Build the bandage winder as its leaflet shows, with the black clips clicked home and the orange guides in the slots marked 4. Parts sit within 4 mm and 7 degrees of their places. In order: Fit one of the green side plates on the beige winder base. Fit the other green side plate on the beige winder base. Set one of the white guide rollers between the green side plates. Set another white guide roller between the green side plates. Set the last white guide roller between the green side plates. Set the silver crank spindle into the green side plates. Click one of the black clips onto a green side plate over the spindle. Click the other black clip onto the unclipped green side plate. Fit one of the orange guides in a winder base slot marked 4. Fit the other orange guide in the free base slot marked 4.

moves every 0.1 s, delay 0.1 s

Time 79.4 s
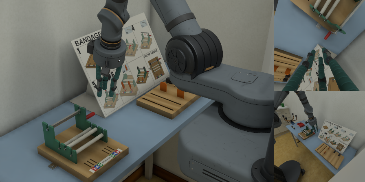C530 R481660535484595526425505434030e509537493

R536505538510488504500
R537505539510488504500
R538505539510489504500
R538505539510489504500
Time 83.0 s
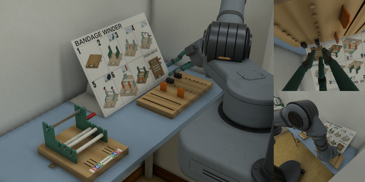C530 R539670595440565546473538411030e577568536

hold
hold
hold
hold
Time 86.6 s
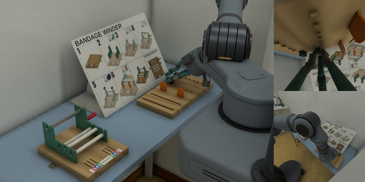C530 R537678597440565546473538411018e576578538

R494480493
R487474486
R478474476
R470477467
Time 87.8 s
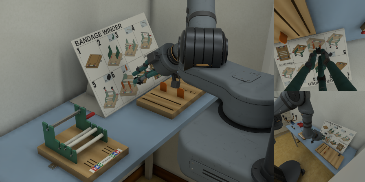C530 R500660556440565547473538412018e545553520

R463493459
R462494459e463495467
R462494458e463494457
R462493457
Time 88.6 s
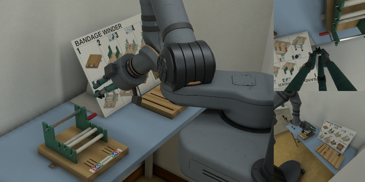C530 R468654520440565546473538412018e511548490

R462493457
R462493458
R462494458
R463496459500501500500
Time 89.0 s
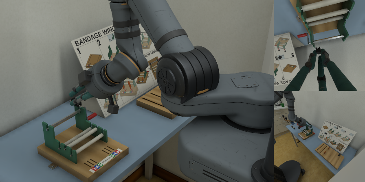C530 R452652502440565546473538411018e496545469

R465498461
R470501465
R479502476
R488503487
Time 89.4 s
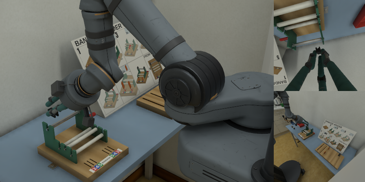C530 R439652487440565547472538412018e487545450

R494502494
R497501497e515503483
Re522504481
hold
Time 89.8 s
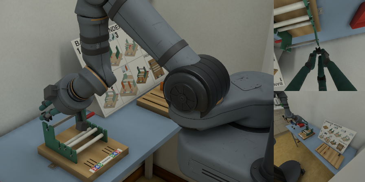C530 R437652485440565547472538412018e490547445

hold
hold
hold
hold
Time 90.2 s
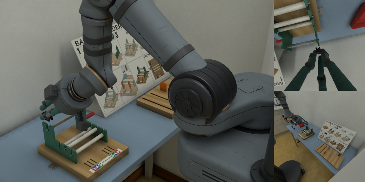C530 R437652486440565547472538412018e491546444

hold
hold
hold
hold
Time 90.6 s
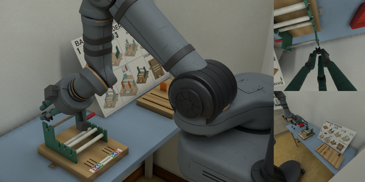C530 R437652486440565547472538412018e491547444

hold
hold
hold
hold
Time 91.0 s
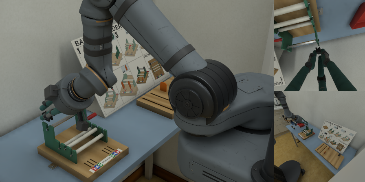C530 R437652486440565547472538412018e491547444

hold
R499505499
R499510499500499500500
R499512499
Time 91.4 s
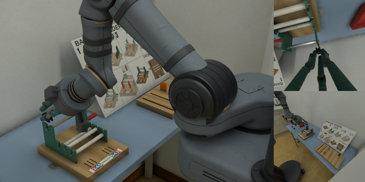C530 R437654486440565547473538412018e490548445

R500511499
R500509500
R500508500
hold
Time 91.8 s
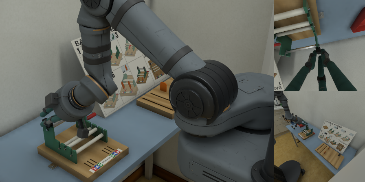C530 R437658485440565546473538412018e488552446

hold
hold
hold
hold
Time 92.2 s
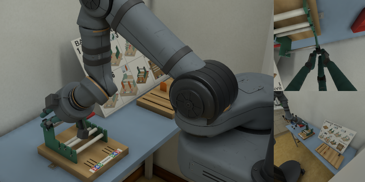C530 R437658485440565546473538412018e488552446

hold
R500505500
R499508501
R498511502499500499500
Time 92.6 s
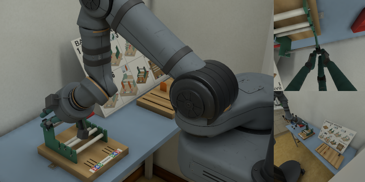C530 R437659485439564547473539412018e488553446

R497514502
hold
hold
hold
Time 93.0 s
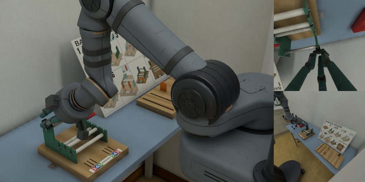C530 R437659486439564547473539412018e487554447

hold
R499509501
R500505500
R501502500
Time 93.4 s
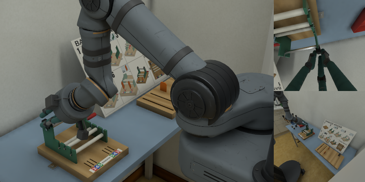C530 R437659486439564547473539412018e488553446

R502499499499500499500
R502498499
R501497499
hold
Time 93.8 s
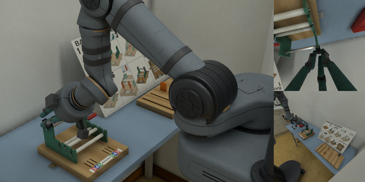C530 R437658486439565546473538412019e488552446

hold
hold
hold
hold
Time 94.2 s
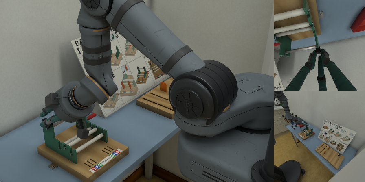C530 R437658485439565546473538412019e488552446

hold
hold
hold
hold
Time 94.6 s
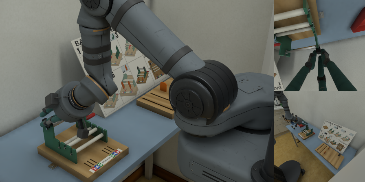C530 R437658485439565546473538412019e488552446

hold
R501502500
R501504500500500500511
hold
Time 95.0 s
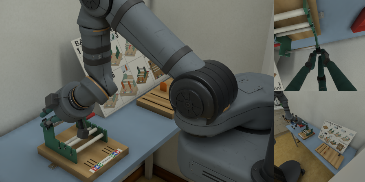C530 R437659486439564546473538412021e488553446

hold
hold
hold
hold
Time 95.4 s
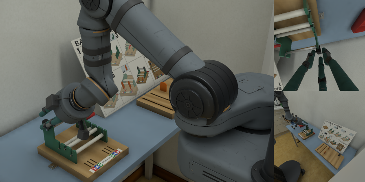C530 R437659485439565546473538412030e488553447

hold
hold
hold
hold
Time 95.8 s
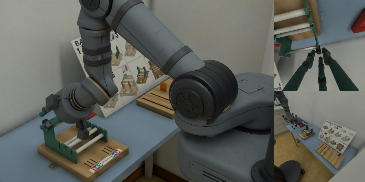C530 R437659485439565546473538412030e488553447

hold
hold
R500494500
R501488501
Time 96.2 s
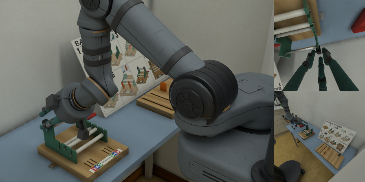C530 R437658486439565546473538412030e488552446

R505484505
R511483513
R521489524
R529496534
